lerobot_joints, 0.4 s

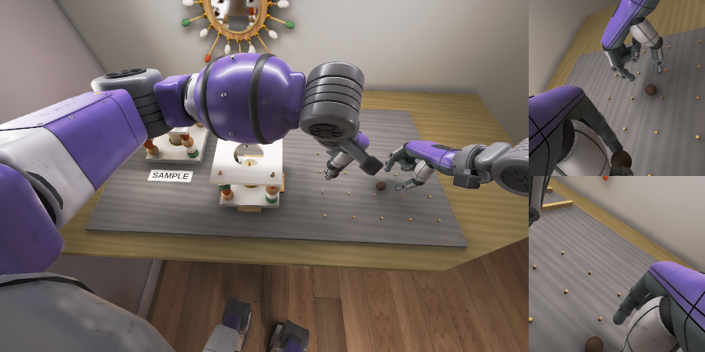R joints 109 62 -109 109 -109 31 -151, 490 -178 65, -8 15 -99, 87 50 0, 21, tips 15 22 124, 15 72 125, 7 44 74, -10 40 66. L joints 88 25 -76 119 46 -86 54, 422 -35 114, -11 7 -99, -84 53 13, 8, tips 15 -31 124, 15 -64 126, 7 -44 69, -10 -40 61. Torso joints 444. Base. Head 20 59. Camera 145 23 493, 48 18 -86, 34 -94 0
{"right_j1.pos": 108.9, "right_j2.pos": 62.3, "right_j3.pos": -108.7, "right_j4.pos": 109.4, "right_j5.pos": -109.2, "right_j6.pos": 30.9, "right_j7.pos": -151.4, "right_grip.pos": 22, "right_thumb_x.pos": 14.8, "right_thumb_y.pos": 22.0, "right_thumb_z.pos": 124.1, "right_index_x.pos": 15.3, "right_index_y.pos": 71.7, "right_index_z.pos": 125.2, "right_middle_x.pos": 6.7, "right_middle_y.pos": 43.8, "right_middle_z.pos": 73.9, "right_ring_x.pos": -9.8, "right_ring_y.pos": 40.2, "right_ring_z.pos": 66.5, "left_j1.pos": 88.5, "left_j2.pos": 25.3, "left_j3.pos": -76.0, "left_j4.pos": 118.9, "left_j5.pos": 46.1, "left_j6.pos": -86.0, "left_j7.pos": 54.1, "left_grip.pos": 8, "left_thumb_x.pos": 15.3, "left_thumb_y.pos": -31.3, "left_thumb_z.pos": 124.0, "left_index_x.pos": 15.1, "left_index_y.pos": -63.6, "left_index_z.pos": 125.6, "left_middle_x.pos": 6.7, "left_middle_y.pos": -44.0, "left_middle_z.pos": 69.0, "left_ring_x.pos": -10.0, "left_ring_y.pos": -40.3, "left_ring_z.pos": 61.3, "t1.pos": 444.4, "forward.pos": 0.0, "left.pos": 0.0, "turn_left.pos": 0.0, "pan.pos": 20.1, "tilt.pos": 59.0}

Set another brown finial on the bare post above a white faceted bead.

{"right_j1.pos": 108.9, "right_j2.pos": 62.3, "right_j3.pos": -108.7, "right_j4.pos": 109.4, "right_j5.pos": -109.2, "right_j6.pos": 30.9, "right_j7.pos": -151.4, "right_grip.pos": 22, "right_thumb_x.pos": 14.9, "right_thumb_y.pos": 21.5, "right_thumb_z.pos": 123.9, "right_index_x.pos": 15.2, "right_index_y.pos": 71.8, "right_index_z.pos": 124.9, "right_middle_x.pos": 6.6, "right_middle_y.pos": 43.8, "right_middle_z.pos": 74.0, "right_ring_x.pos": -9.8, "right_ring_y.pos": 40.2, "right_ring_z.pos": 66.6, "left_j1.pos": 92.0, "left_j2.pos": 39.1, "left_j3.pos": -69.0, "left_j4.pos": 127.2, "left_j5.pos": 64.4, "left_j6.pos": -80.9, "left_j7.pos": 32.2, "left_grip.pos": 0, "left_thumb_x.pos": 15.2, "left_thumb_y.pos": -39.3, "left_thumb_z.pos": 121.5, "left_index_x.pos": 16.2, "left_index_y.pos": -55.3, "left_index_z.pos": 122.9, "left_middle_x.pos": 6.7, "left_middle_y.pos": -44.0, "left_middle_z.pos": 65.2, "left_ring_x.pos": -10.0, "left_ring_y.pos": -41.3, "left_ring_z.pos": 57.7, "t1.pos": 444.4, "forward.pos": -0.1, "left.pos": -0.1, "turn_left.pos": 0.0, "pan.pos": 20.1, "tilt.pos": 58.9}
